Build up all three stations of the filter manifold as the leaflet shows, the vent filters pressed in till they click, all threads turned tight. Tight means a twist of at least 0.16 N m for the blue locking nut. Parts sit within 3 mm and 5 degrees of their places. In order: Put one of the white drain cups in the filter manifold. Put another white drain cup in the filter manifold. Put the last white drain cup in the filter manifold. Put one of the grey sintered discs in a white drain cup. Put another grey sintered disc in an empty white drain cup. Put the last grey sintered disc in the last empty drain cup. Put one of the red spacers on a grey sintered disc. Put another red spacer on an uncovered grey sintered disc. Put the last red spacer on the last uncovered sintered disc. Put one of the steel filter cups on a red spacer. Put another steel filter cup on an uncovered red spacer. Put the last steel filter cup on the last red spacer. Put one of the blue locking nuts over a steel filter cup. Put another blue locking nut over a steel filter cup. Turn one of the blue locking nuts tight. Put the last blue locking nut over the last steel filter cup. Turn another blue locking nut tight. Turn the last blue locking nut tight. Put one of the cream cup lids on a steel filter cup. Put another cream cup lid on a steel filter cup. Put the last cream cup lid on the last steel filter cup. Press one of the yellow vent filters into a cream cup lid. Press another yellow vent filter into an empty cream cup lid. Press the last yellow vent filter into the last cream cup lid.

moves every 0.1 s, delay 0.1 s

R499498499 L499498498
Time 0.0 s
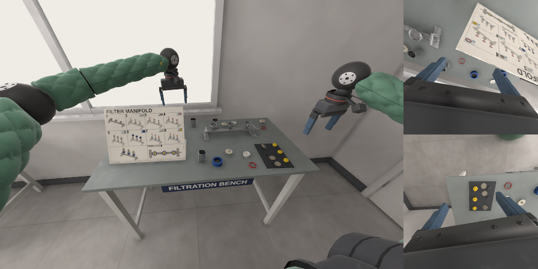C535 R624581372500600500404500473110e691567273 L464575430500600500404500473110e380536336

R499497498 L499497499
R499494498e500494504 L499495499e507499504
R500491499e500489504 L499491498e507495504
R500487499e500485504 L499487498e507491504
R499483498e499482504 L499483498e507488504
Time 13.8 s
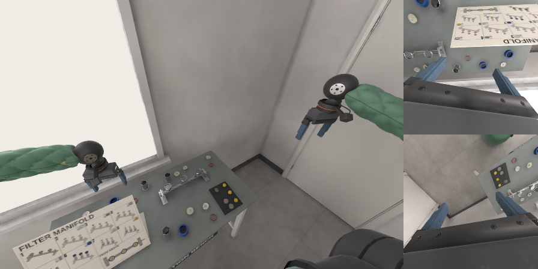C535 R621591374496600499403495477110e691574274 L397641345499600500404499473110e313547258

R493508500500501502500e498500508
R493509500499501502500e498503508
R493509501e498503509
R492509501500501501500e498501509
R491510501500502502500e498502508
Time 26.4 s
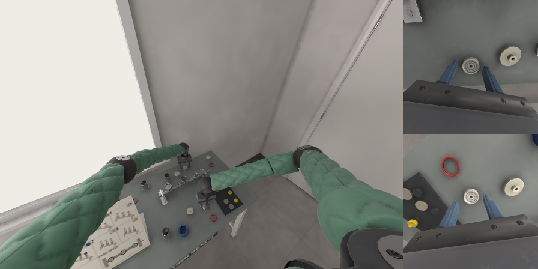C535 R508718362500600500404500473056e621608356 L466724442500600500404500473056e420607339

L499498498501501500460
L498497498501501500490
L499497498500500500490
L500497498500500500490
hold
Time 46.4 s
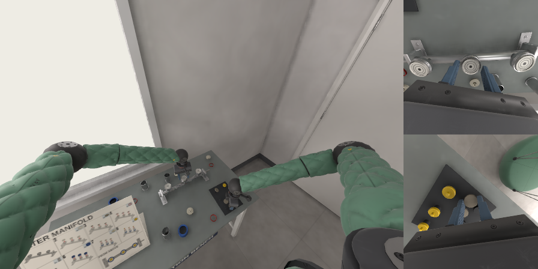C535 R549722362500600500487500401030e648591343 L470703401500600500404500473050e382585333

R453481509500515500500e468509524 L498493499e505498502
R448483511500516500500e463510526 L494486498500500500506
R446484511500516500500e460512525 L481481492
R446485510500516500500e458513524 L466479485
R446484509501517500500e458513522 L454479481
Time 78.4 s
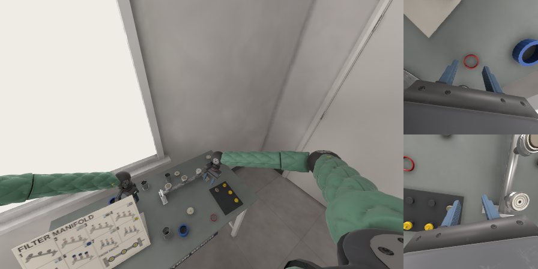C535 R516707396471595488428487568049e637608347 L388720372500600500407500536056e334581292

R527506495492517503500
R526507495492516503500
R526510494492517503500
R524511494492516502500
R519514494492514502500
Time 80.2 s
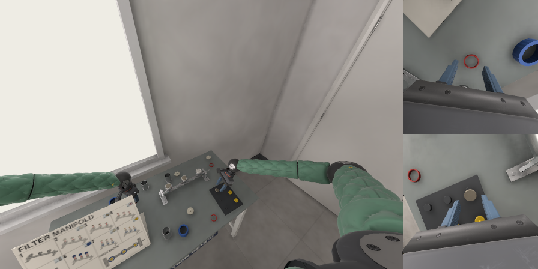C535 R533718392458589483466502594049e648611336 L388720372500600500407500536056e334581293

hold
hold
hold
R498502498498500502500
R496505497496500504500
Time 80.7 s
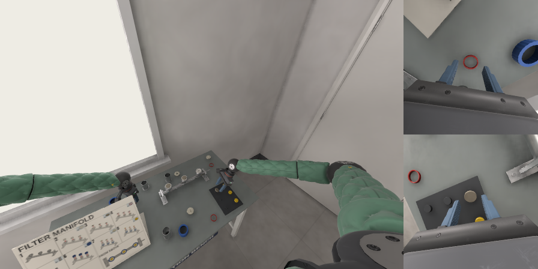C535 R532718392458589483466502594049e648611336 L388721372500600500407500536056e334581293

R494508497
R494509497
R494508496
R496504497500500500460
R498501498500500500460
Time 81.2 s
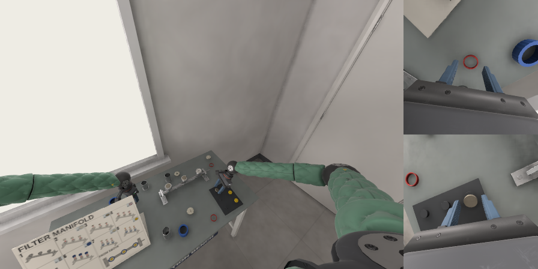C535 R529723391455587480466504594049e645615336 L388721372500600500407500536056e334581292

R500499499500500500460
R500499499500501500469e494501506
hold
R500499499500500500500
hold
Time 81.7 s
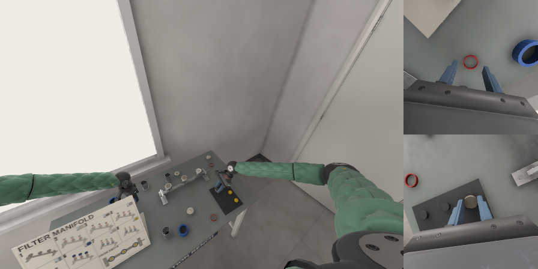C535 R529723391454587479466504594030e645614337 L388720372500600500407500536056e334581293

hold
R502492501502498499500
R503484504504495498500
R496477510506491497500
R486475514509487495500
R480476516510485494500 L499499499
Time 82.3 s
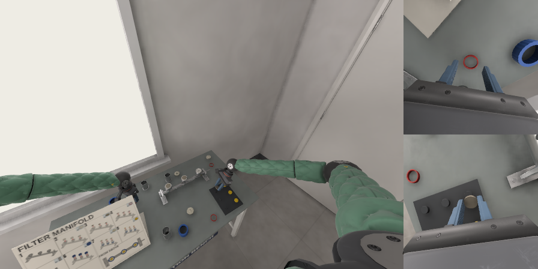C535 R529718394458589481459500591030e645611338 L388720372500600500407500536056e334581292

R477478516510485493500
R475480516510485493500
R475480516509484493500
R476480516508484493500e467494527
R476480516508484492500
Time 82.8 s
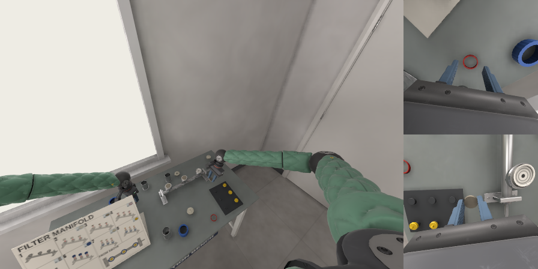C535 R517707403474596488434491575030e634608349 L388720372500600500407500536056e334581292

R476480516508484492500
R475481516507484492500
R475482517506483492500
R475485517505483492500
R479492514504486493500
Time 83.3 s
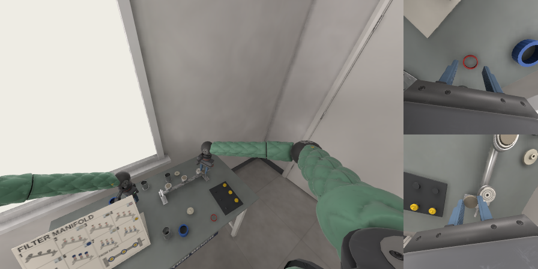C535 R503696413492600496412495547030e614603363 L388720372500600500407500536056e334581292

R483498510504489494500e466498515
R491501506503493497500e476499510
R498502501501497498500
R501501499
hold
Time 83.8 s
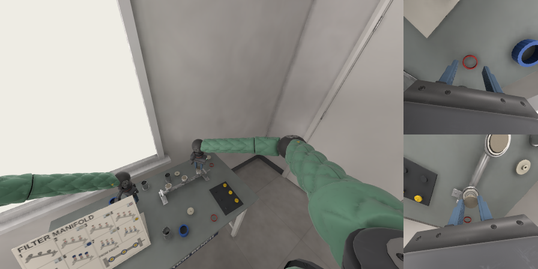C535 R497696417500600500406500534030e607601367 L388720371501600500407501536056e335581292

hold
hold
hold
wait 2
R502499499 L502498499
R503499499
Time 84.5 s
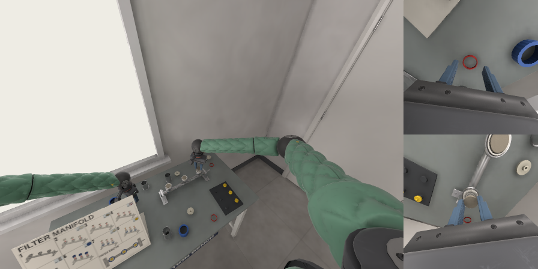C535 R497697417500600500406501534030e607601367 L388720371500600500407500536056e335581292

hold
hold
hold
R500503499
R499507499
R500510498
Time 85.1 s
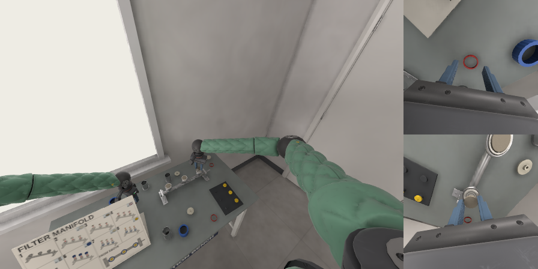C535 R497697417500600500406500534030e607602367 L388720371500600500407500536056e335581292

R501510499
R501509499
R500507499
R500507499
R501510499
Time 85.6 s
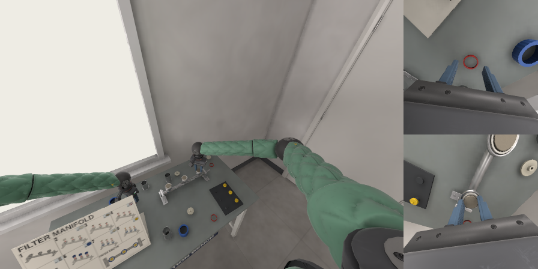C535 R496702418500600500406500534030e605605367 L388720372500600500407500536056e335581292

R501510499500499500500
hold
R501506498
R501502498
R501501498
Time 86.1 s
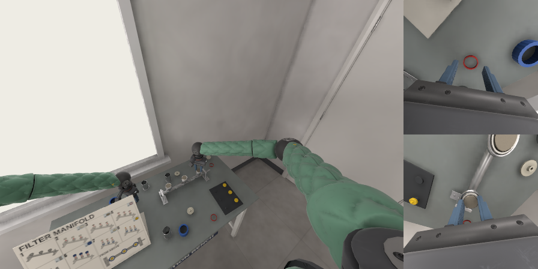C535 R496702419500600500406500533030e605605367 L388721373500600500407500536056e335581294

hold
hold
hold
hold
hold
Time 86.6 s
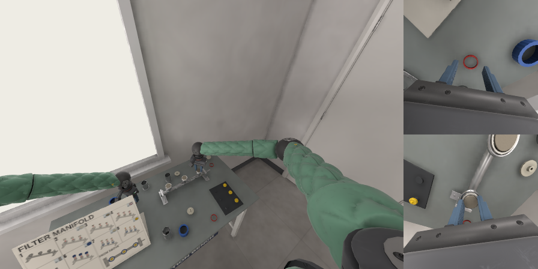C535 R497702418500600500406500533030e606605366 L388720372500600500407500536056e335581292

R501500499500500500513
hold
R501499499
R501497498
R500491499
R502488501500499500513
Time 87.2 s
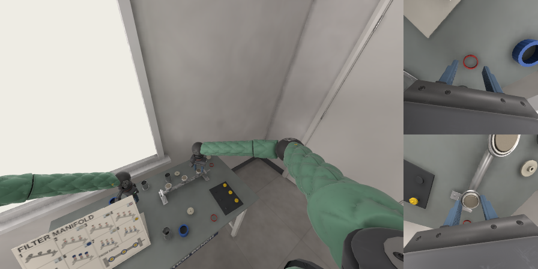C535 R497702417500600500406500533043e606605366 L388720371500600500407500536056e335581292

R508490508500496500500e496494504
R515496516500492500500
R522504525500488500500
R526512532500485500500
R529517535500483500500
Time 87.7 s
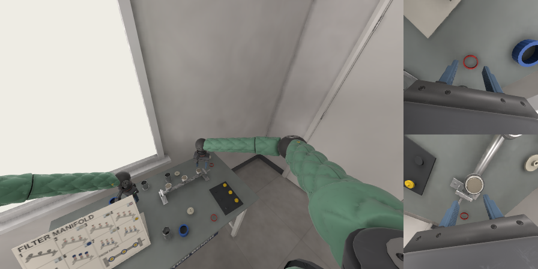C535 R504701426500600500402500519056e608601367 L388720372500600500407500536056e335581292

R529518534500483500500e488505502
R530518535501483500500e485506503
R528518534501483500500e482509503
R524519528500485500500e479512503
R520520523500487500500e477514503 L500498499
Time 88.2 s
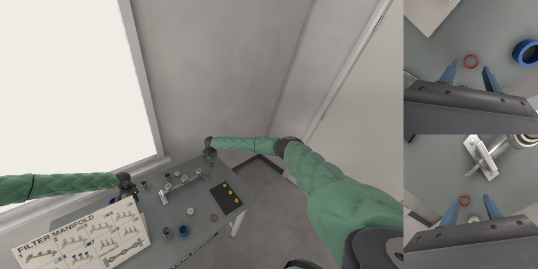C535 R519712445500600500401500487056e606603366 L388720371500600500407500536056e335581292

R513517515501490500500e478513502
R507513508501494500500
R503507503501497500500
R501503499500498500500
R501500499
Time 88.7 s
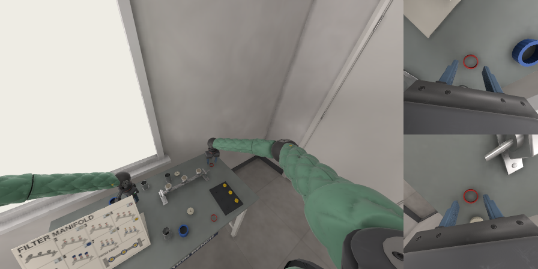C535 R524720451500600500404500473056e601607366 L388720371500600500407500536056e335581292

hold
hold
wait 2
R500502499
R500507499501500500500
R500511499
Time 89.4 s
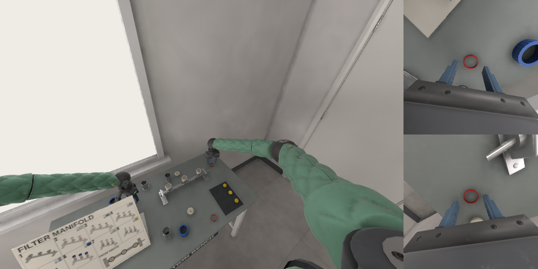C535 R524722452500600500404500473056e600608366 L388720371500600500407500536056e335581292

R500511499
R500509499
R500505499500500500460
R500501499500500500460
R500499499500501500460
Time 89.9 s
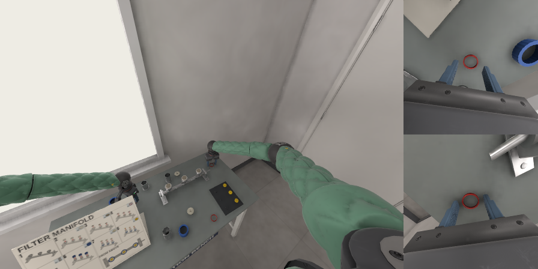C535 R523727452500600500404500473056e598611366 L388720371500600500407500536056e335581292

R501498499500501500460
R501498499500500500462
hold
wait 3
R500492498
R499484497
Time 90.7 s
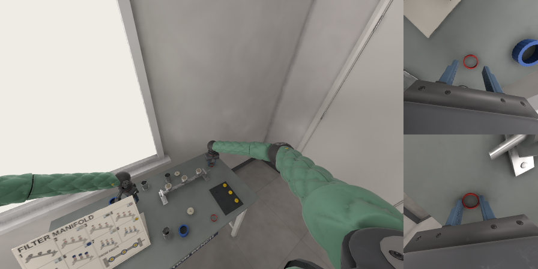C535 R524727452500600500404500474037e598611366 L388720371500600500407500536056e335581292

R495472493e500490504
R490464486e504485505
R485462477e506486504
R479465471e503489503
R476469467e500492503
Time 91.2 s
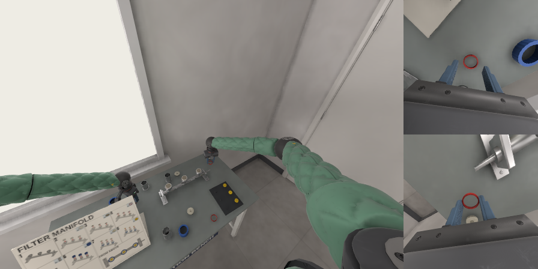C535 R519712446500600501404500474037e605603367 L388720371500600500407500536056e334580292

R473472466e497494503
R473476464e494498503
R472477463e492497504
R475481466
R477485469
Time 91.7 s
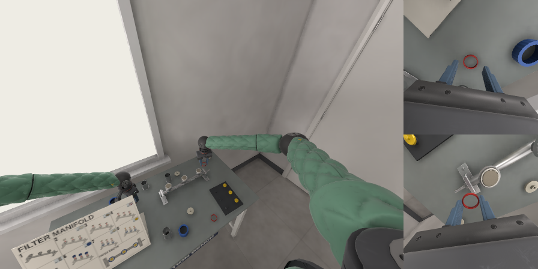C535 R503697426500600500404500474037e608597368 L388720371500600500407500536056e335581292

R483494477
R490502486
R496504492
R500503497
R501501499
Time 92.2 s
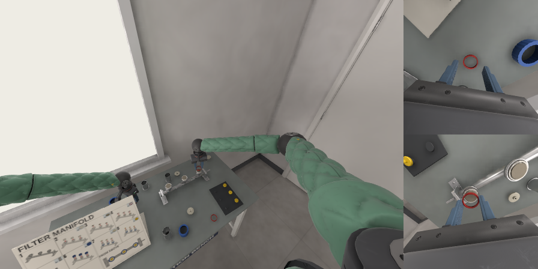C535 R497696417500600500404500474037e607599368 L388720372501600500407500536056e335581292

hold
hold
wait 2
R501503500 L501503499
R500508501 L501507499
R500511501 L501510499500500501500
